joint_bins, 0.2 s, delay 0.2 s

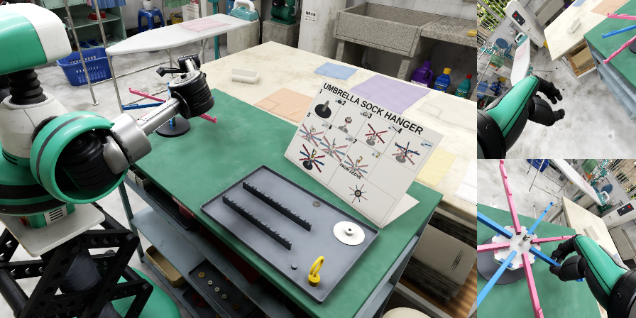R joints 109 9 -107 64 100 -45 6, 623 87 968, 5 -4 -100, 65 76 0, 3, tips 15 38 124, 24 56 125, 6 56 125, -10 43 56, -22 42 51. L joints 126 101 -84 95 91 -87 -6, 396 561 1132, 1 0 -100, -100 0 -1, 18, tips 15 -30 125, 24 -63 125, 6 -63 125, -10 -40 66, -21 -39 60. Torso joints 236. Base. Camera -176 -811 1578, 61 50 -61, 63 -77 0

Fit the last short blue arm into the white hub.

128 128 128 128 128 128 128 0 127 121 131 128 131 129 128 131 130 128 128 128 128 128 128 128 128 128 128 128 128 128 47 128 128 128 128 128 128 128 128 128 128 128 128 128 128 128 128 128 128 128
